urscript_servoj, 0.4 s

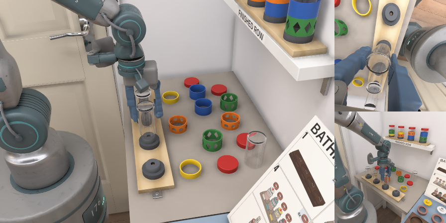R joints -21 -11 138 0 54 -85, 292 99 119, -2 -1 -100, -96 -26 2, 48. Torso joints 32. Camera 509 -570 639, -16 79 -59, 99 16 -5
servoj([-0.3600, -0.1881, 2.4140, 0.0020, 0.9360, -1.4790])
rq_move(120)
set_torso([0.032])

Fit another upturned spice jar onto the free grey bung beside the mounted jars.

servoj([-0.3604, -0.1708, 2.4325, 0.0022, 0.8992, -1.4787])
rq_move(154)
